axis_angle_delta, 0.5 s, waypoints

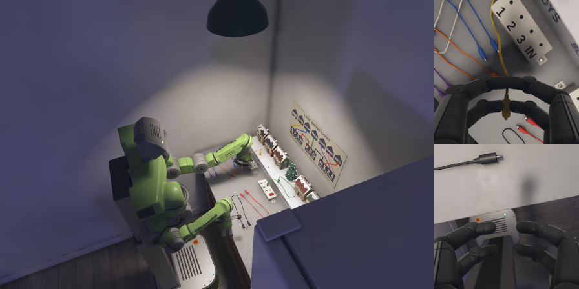R 308 -177 49, 0 0 -100, -18 -98 0, 25, tips 18 -21 131, 18 20 130, -18 21 130, -18 -21 130. L 583 192 111, 0 16 -99, 76 -64 -10, 0, tips 19 6 130, 18 -4 130, -18 -11 129, -18 11 129. Base. Camera 80 -911 1532, 20 67 -71, 93 -35 -7

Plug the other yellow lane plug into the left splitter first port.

right position: 0.0 0.0 0.0; rotation: 0.10 -0.66 -0.74 0.7; index: 0.0 0.0 0.0; middle: 0.0 0.1 0.0; ring: 0.0 0.0 0.0
left position: 4.3 8.7 5.0; rotation: 0.74 -0.67 0.09 40.9; thumb: 0.0 -1.8 -1.5; index: 0.0 2.6 -2.3; middle: 0.0 2.7 -2.1; ring: 0.0 -2.7 -2.0
base: 0.0 -0.1 0.0
